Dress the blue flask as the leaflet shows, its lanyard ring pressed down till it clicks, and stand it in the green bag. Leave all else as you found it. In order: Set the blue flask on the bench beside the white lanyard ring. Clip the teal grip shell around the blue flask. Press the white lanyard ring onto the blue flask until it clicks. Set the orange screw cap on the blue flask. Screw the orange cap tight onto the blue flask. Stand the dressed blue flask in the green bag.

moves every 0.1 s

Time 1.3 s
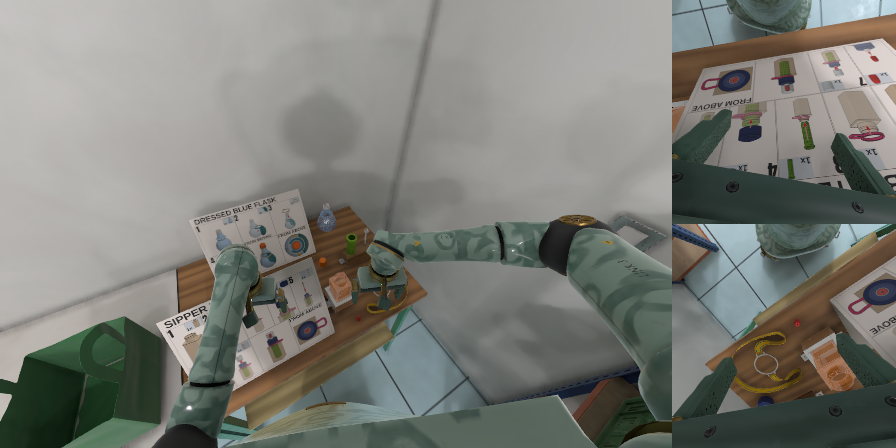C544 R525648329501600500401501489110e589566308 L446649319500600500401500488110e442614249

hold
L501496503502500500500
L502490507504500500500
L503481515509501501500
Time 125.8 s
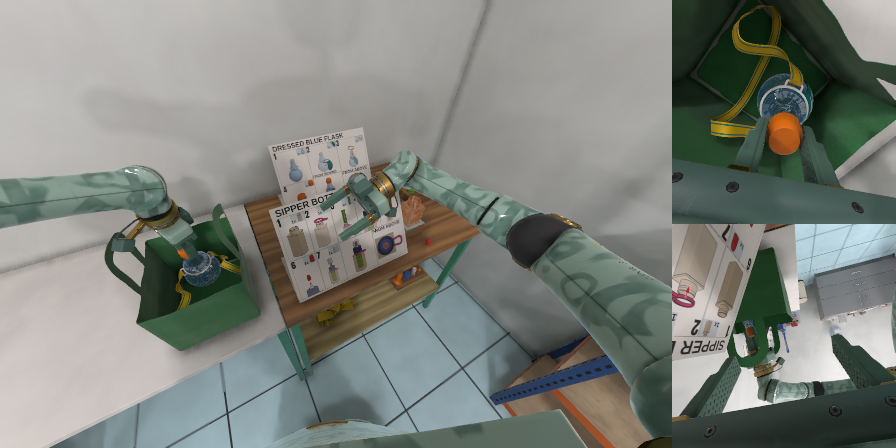C544 R493592349418541460544500410100e579567311 L400614346491599510417487554034e378533279

L491521514493500493500
L493519511494500494500
L495516507496500496500
L497513503498500498500
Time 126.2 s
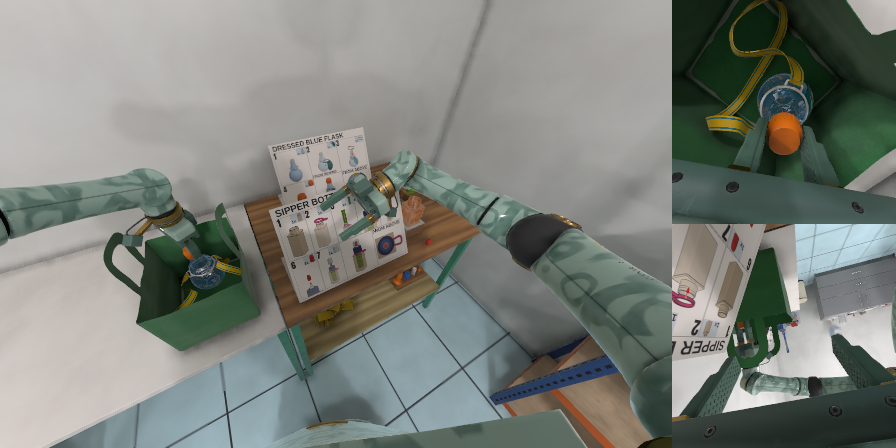C544 R493592349418541460544500410100e579567310 L397623350499600501417499555034e384541284

L498510501
L500506500
L500504500500500500500
hold
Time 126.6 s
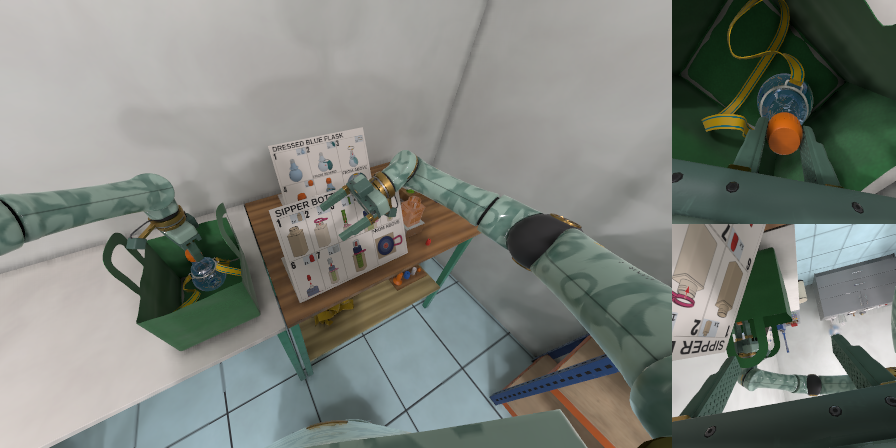C544 R493592349418541460544500410100e579567311 L396626351500600500416499555034e385544285

hold
hold
hold
hold
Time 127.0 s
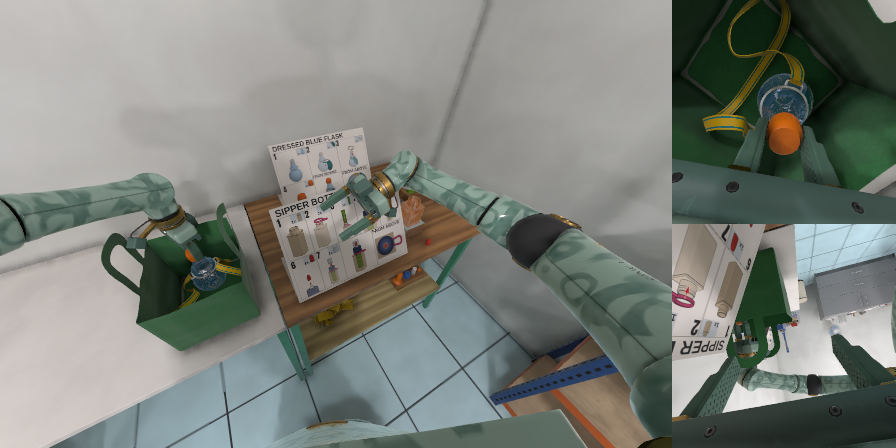C544 R493592349418541460544500410100e579567311 L396626351500600501416499555034e385544285

hold
hold
hold
hold
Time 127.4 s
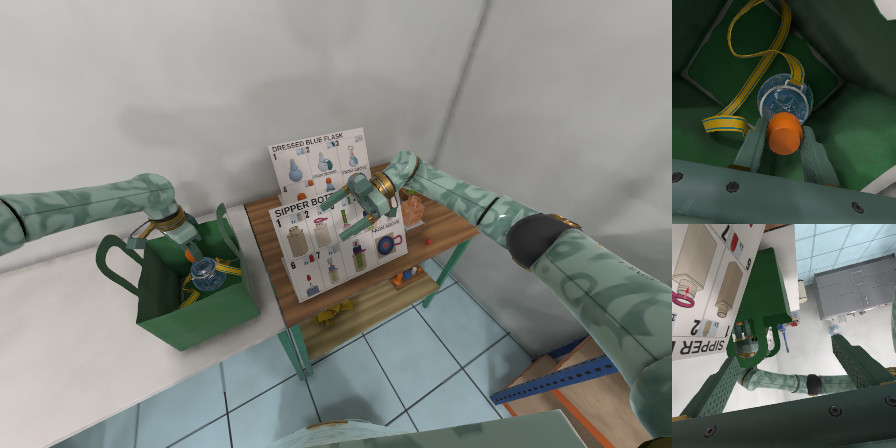C544 R493592349418541460544500410100e579567311 L396626351500600500416499555034e385544285

hold
hold
hold
hold
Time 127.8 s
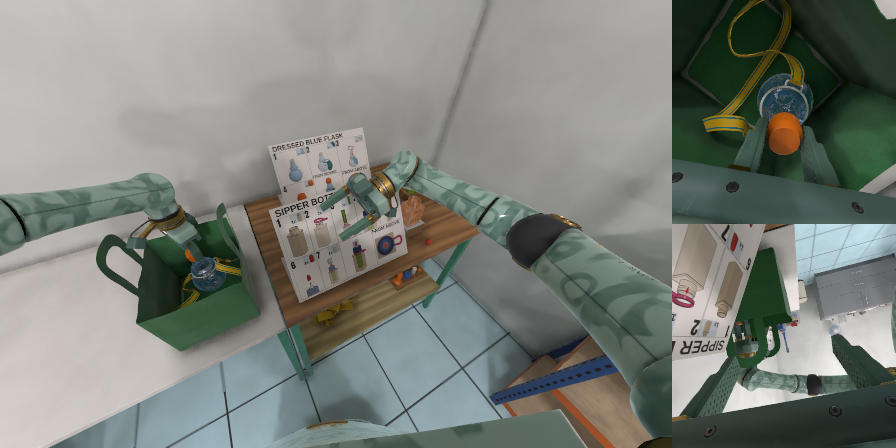C544 R493592349418541460544500410100e579567311 L396626351500600500416499555034e385544285

hold
hold
hold
hold
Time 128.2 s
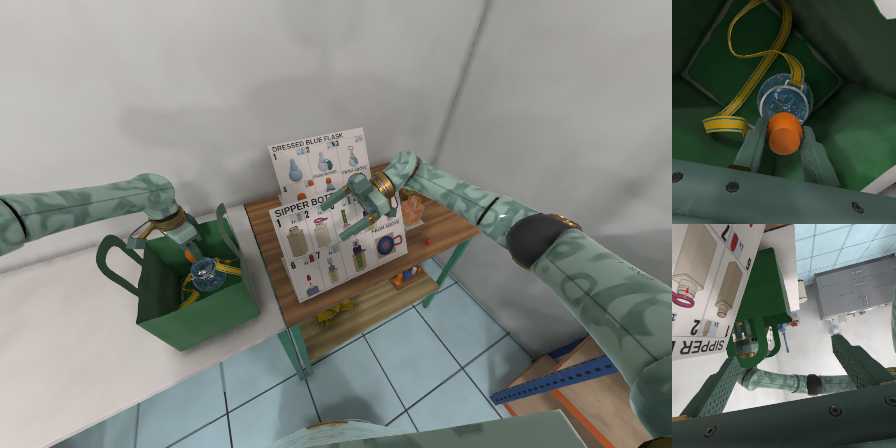C544 R493592349418541460544500410100e579567311 L396626351500600500416499555034e385544285

hold
L500502500500500500513
hold
hold
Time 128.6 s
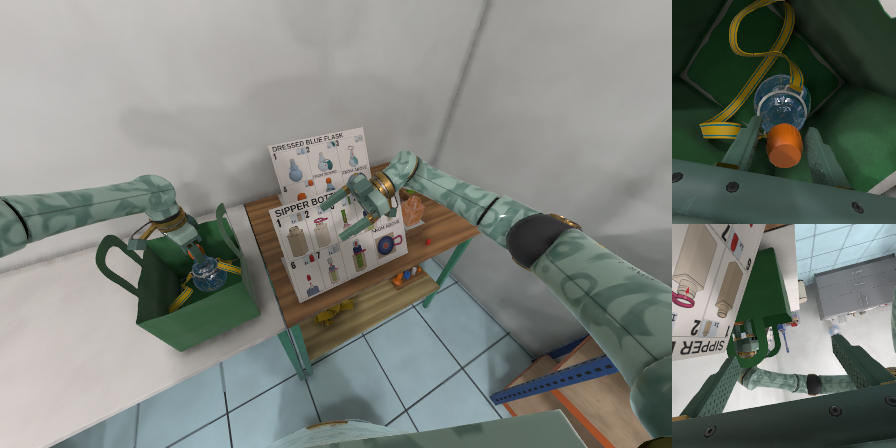C544 R493592349418541460544500410100e579567310 L396627351499600500417500555047e385544285

hold
hold
hold
hold
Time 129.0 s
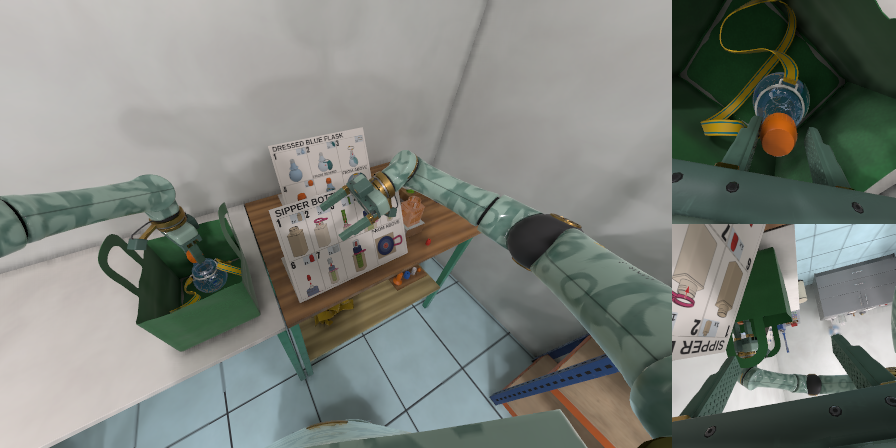C544 R493592349418541460544500410100e579567311 L396627351500600500416500555047e385544285

L500499500
hold
hold
hold
L500499499500500500518
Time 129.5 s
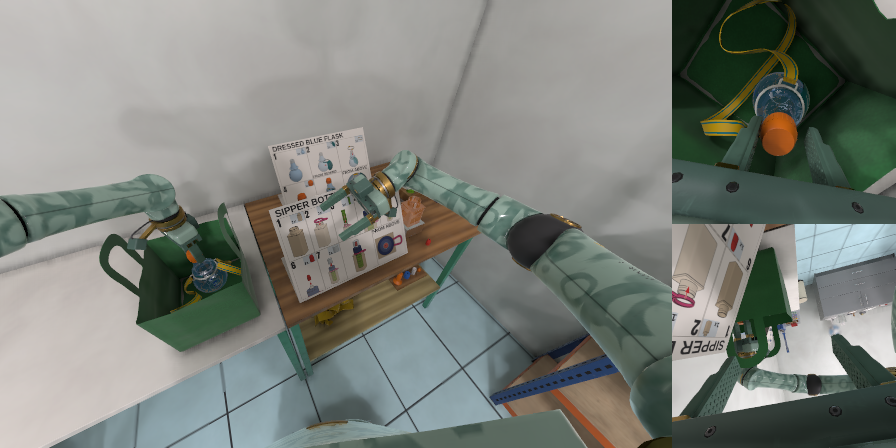C544 R493592349418541460544500410100e579567311 L396627351500600500416500555047e385544285

hold
hold
hold
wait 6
L500496499
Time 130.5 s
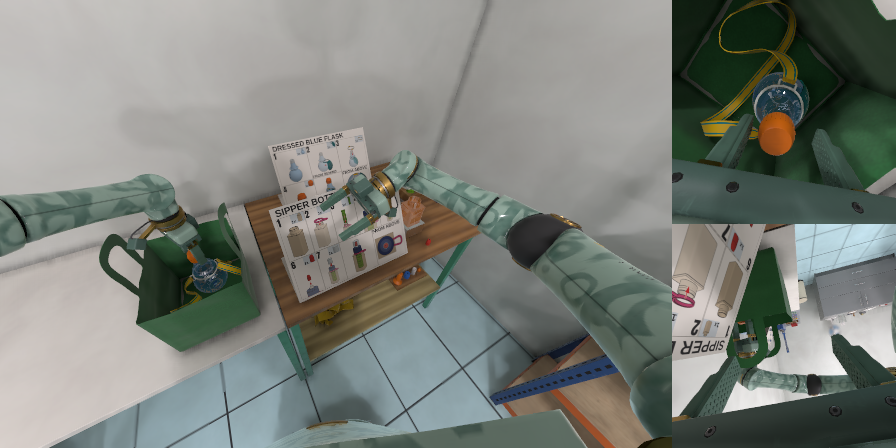C544 R493592349418541460544500410100e579567311 L396626351500600500416500555065e385544285

L500491499
L500482500
L500473500500500500503
L500461500e496476496
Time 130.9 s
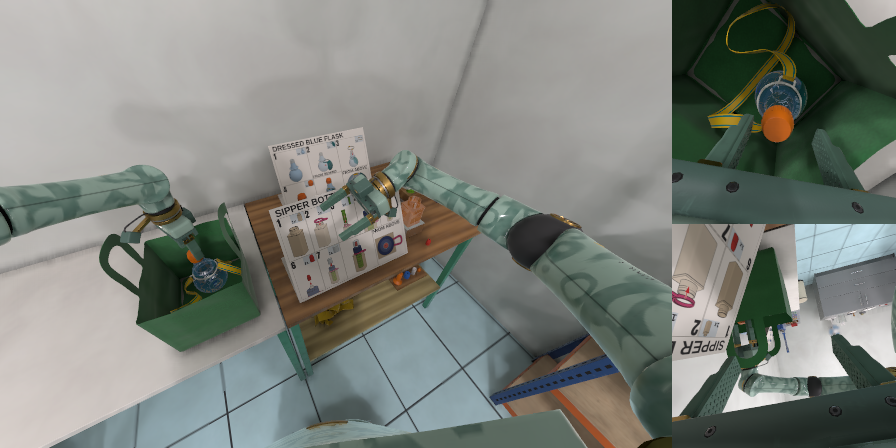C544 R493592349418541460544500410100e579567310 L396620351500600500417500555068e384540284

L500452500
L500443500
L499438500
L499438500
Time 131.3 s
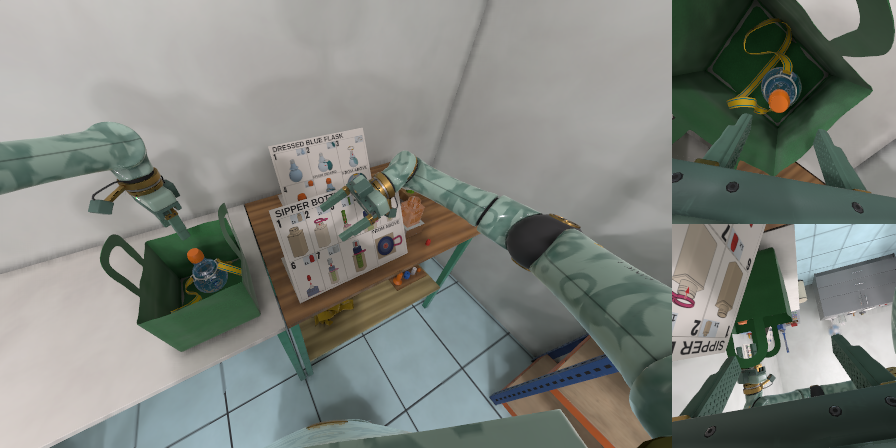C544 R493592349418541460544500410100e579567311 L396600351500600501417499555068e382529281

L500443500
L501455500
L501470500
L500486500
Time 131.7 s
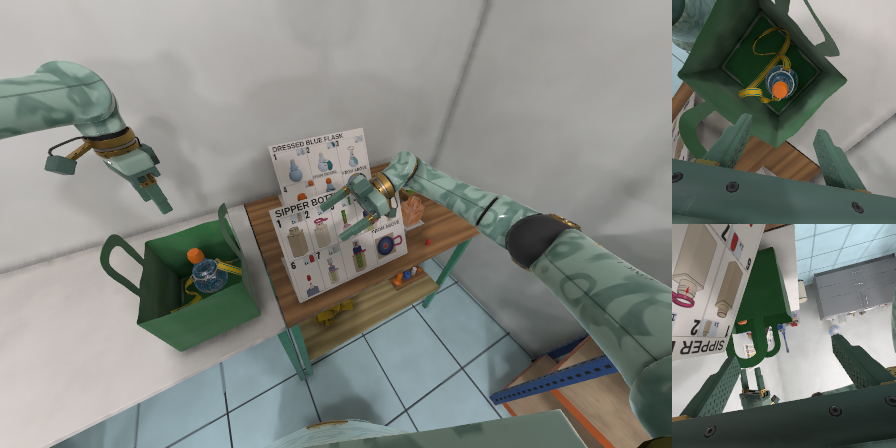C544 R493592349418541460544500410100e579567311 L396578351500600500417500555068e382521280

hold
hold
hold
hold
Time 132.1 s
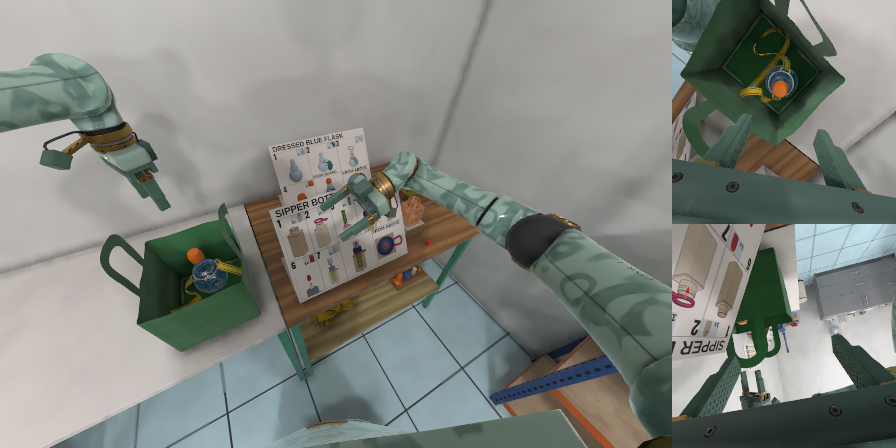C544 R493592349418541460544500410100e579567311 L396577351500600500417500555068e383520280

hold
hold
hold
hold
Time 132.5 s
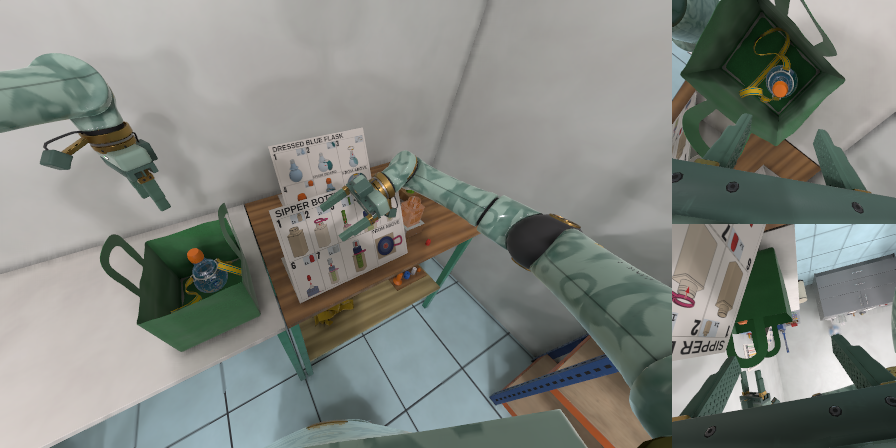C544 R493592349418541460544500410100e579567311 L396577351500600500417500555068e383520280

hold
hold
hold
hold
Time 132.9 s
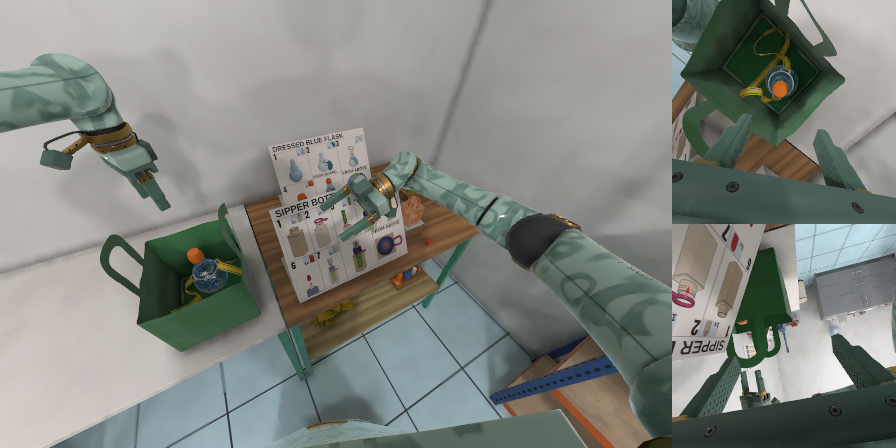C544 R493592349418541460544500410100e579567311 L396577351500600500417500555068e383520280

done
